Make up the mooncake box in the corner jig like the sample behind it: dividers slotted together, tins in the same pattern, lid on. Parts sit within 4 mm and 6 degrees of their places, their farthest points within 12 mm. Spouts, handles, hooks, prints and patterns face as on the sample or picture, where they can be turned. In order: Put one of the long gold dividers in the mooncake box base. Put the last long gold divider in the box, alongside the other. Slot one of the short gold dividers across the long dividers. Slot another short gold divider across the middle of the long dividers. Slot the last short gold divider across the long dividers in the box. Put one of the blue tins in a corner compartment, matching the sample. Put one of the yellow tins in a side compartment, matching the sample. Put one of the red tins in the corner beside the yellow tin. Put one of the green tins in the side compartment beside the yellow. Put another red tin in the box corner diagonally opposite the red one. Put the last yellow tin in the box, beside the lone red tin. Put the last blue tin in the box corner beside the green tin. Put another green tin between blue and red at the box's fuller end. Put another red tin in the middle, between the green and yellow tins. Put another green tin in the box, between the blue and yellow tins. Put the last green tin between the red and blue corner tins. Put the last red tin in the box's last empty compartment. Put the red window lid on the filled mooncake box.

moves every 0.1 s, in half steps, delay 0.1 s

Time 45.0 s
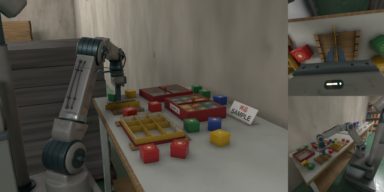C515 R462598585500600500469500595013e448523500

R500532500
R500520500
R500506500
hold
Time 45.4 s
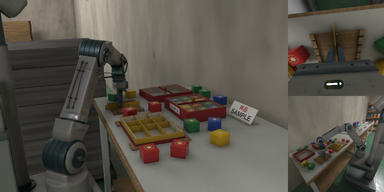C515 R462604586500600500469500595013e449524501

hold
R499500499499498501487
hold
R500500500500500500500
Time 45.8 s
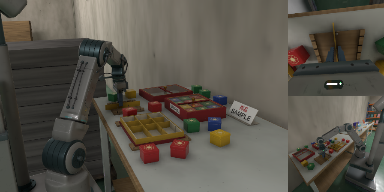C515 R463604585500600500468500595002e449524501

hold
R500496500
R500482500
R502464493
